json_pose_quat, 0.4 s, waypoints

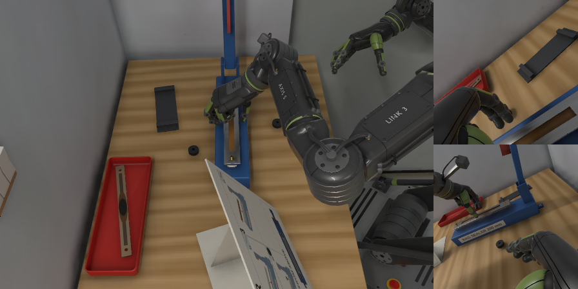R 276 78 132, -34 81 -47, 94 34 -10, 96, tips 15 -12 123, 21 106 124, 4 106 125, -13 107 122, -28 104 102. L 459 385 97, 0 0 -100, -77 -63 -1, 47, tips 15 -15 124, 24 -76 125, 7 -77 125, -10 -43 57, -22 -41 51. Base. Camera 25 915 839, 42 -47 -78, -78 -63 -5
{"right": {"position": [0.276, 0.078, 0.132], "rotation": [0.443, -0.514, -0.688, -0.257], "gripper": 0.096, "thumb": [0.015, -0.012, 0.123], "index": [0.021, 0.106, 0.124], "middle": [0.004, 0.106, 0.125], "ring": [-0.013, 0.107, 0.122], "little": [-0.028, 0.104, 0.102]}, "left": {"position": [0.459, 0.385, 0.097], "rotation": [0.003, -0.903, 0.429, -0.001], "gripper": 0.047, "thumb": [0.015, -0.015, 0.124], "index": [0.024, -0.076, 0.125], "middle": [0.007, -0.077, 0.125], "ring": [-0.010, -0.043, 0.057], "little": [-0.022, -0.041, 0.051]}, "base": [0.000, 0.000, 0.000]}

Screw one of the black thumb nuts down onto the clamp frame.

{"right": {"position": [0.275, 0.078, 0.133], "rotation": [0.443, -0.514, -0.688, -0.258]}, "left": {"position": [0.486, 0.424, 0.099], "rotation": [0.002, -0.941, 0.337, -0.001], "gripper": 0.052, "thumb": [0.015, -0.013, 0.124], "index": [0.024, -0.080, 0.125], "middle": [0.007, -0.080, 0.125], "ring": [-0.010, -0.041, 0.065], "little": [-0.021, -0.039, 0.057]}}
